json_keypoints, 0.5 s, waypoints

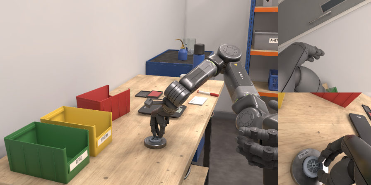R 259 -508 40, 1 0 -100, 0 -100 0, 13, tips 13 34 123, 24 62 126, 7 62 125, -10 40 66, -21 39 60. L 384 108 352, 40 -91 14, -91 -38 17, 96, tips 15 12 123, 21 -106 124, 4 -106 125, -13 -107 122, -28 -104 102. Camera 756 451 545, -38 -88 -29, -92 40 -1
{"right": {"points": [257.3, -507.9, 160.2, 258.9, -491.3, 40.2, 258.9, -524.0, 40.1], "thumb": [13.3, 34.4, 122.5], "index": [24.1, 62.5, 125.8], "middle": [6.5, 61.7, 124.9], "ring": [-9.6, 40.2, 66.4], "little": [-21.2, 39.1, 59.5]}, "left": {"points": [335.8, 216.4, 335.9, 331.0, 85.8, 362.0, 436.6, 129.5, 342.4], "thumb": [15.0, 11.9, 123.1], "index": [21.1, -105.6, 124.2], "middle": [4.0, -106.2, 125.3], "ring": [-12.6, -106.9, 121.5], "little": [-28.2, -104.4, 102.2]}}

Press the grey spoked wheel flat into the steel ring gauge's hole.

{"right": {"points": [256.9, -510.3, 154.0, 256.9, -491.2, 34.0, 257.0, -529.4, 34.0], "thumb": [16.7, 28.7, 125.9], "index": [23.8, 62.2, 125.9], "middle": [6.5, 61.5, 125.0], "ring": [-9.6, 40.2, 66.6], "little": [-20.9, 39.2, 59.1]}, "left": {"points": [337.4, 211.9, 336.7, 332.7, 81.2, 362.4, 438.3, 125.0, 342.7]}}
